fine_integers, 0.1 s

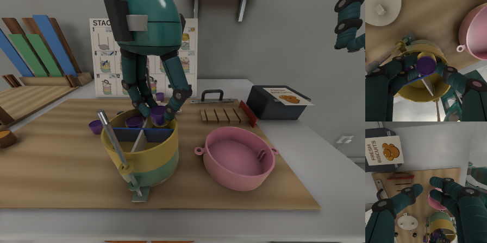R 404 -249 223, 1 0 -100, -100 2 -1, 10, tips 0 -14 146, 12 14 147, -12 13 147. L 378 42 121, 0 0 -100, -53 -85 0, 25, tips 0 23 145, 12 -21 146, -12 -18 146. Base. Head 0 37. Camera 195 0 232, 80 0 -60, 0 -100 0
40359,-24889,22339,-21919,22453,-98,1029,0,-1400,14571,1152,1364,14674,-1152,1314,14694,37799,4244,12065,-30167,8706,0,2539,0,2298,14509,1152,-2105,14612,-1151,-1798,14637,0,0,0,-9,6492

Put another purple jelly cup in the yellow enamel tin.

40356,-24889,22345,-21918,22452,-99,1013,0,-1412,14570,1152,1288,14678,-1152,1250,14694,37800,4243,11565,-30171,8707,-16,998,0,1259,14192,1151,-1206,14315,-1152,-988,14400,-15,0,1,-9,6488
